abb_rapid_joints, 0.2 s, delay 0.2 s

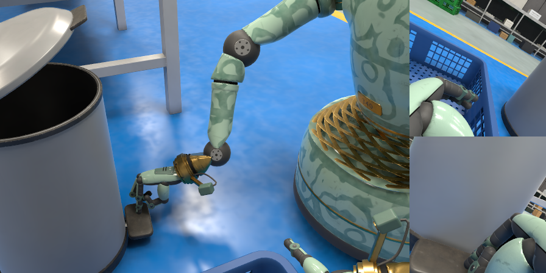R joints 66 9 34 57 3 55 -10, 518 -149 43, 49 12 -86, 80 -45 39, 0, tips 18 37 67, 14 40 105, 5 37 62. L joints 99 36 1 107 -63 69 74, 405 166 186, 30 -91 -30, -92 -35 15, 81, tips 13 10 103, 18 -89 104, 3 -89 105. Torso joints 9. Camera 604 446 636, -30 -76 -57, -93 37 0
T_ROB_R: MoveAbsJ [65.9,8.9,34.4,56.9,3.4,54.9,-10.3], vmax, fine, tool0;
T_ROB_R: g_MoveTo 0.0;
T_ROB_R: Set_thumb [17.8,37.0,67.4];
T_ROB_R: Set_index [14.4,40.4,104.7];
T_ROB_R: Set_middle [5.3,36.6,62.3];
T_ROB_L: MoveAbsJ [99.0,35.6,0.9,107.2,-63.2,69.4,74.0], vmax, fine, tool0;
T_ROB_L: g_MoveTo 80.6;
T_ROB_L: Set_thumb [12.7,10.2,103.3];
T_ROB_L: Set_index [17.8,-89.0,104.3];
T_ROB_L: Set_middle [3.4,-89.4,105.3];
Set_torso [8.9];

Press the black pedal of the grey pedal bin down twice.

T_ROB_R: MoveAbsJ [62.5,7.3,34.2,51.1,3.2,52.2,-9.8], vmax, fine, tool0;
T_ROB_R: Set_thumb [18.5,37.5,68.2];
T_ROB_R: Set_index [14.3,39.8,104.8];
T_ROB_R: Set_middle [5.3,36.6,62.2];
T_ROB_L: MoveAbsJ [99.1,35.6,0.8,107.3,-63.1,69.3,74.0], vmax, fine, tool0;
